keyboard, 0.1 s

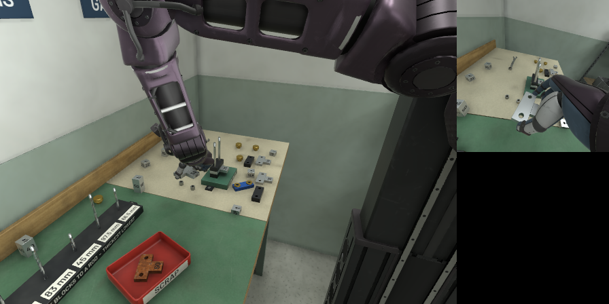R -98 364 582, -39 88 26, 56 0 83, 38, tips 13 4 104, 12 73 106, 5 37 55, -8 34 49, -18 33 44. Base. Camera 1344, 1 47 88, 100 -2 0

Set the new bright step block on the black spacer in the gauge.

> d8 r12 w15 q2 x15 middle 0 1 -2 ring -1 1 -2 little 0 1 -1
